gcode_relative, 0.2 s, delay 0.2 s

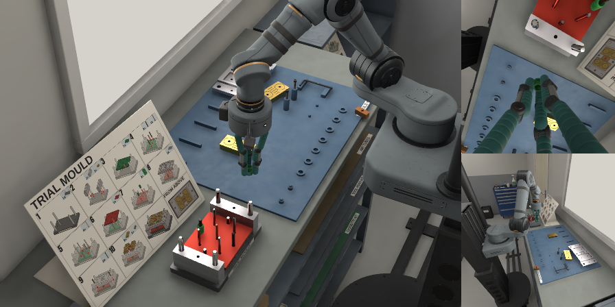R 411 254 128, 0 0 -100, 39 92 0, 14. Base. Camera -127 1411 1331, 34 -66 -67, -89 -45 -1

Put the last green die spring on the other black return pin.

G91 G1 X-10.9 Y44.1 Z9.3 A0.1 B-0.3 C4.0 S0.0
